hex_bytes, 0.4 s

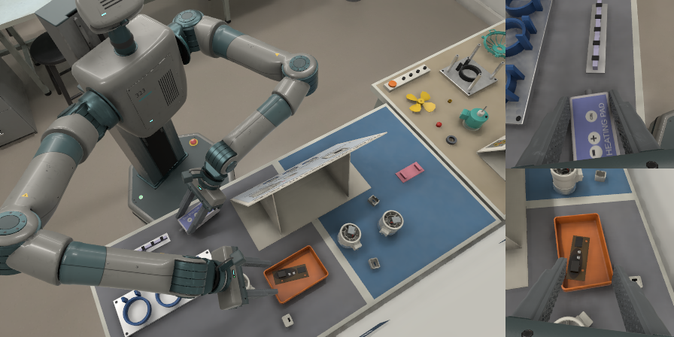R 3 900 181, 62 77 14, 21 0 -98, 60. L -242 984 365, -50 76 -41, -64 0 77, 51. Base. Camera 1029, -4 87 48, 100 4 0

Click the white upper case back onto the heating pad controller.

8008008008008008008857B8809851800800800AD5800800800
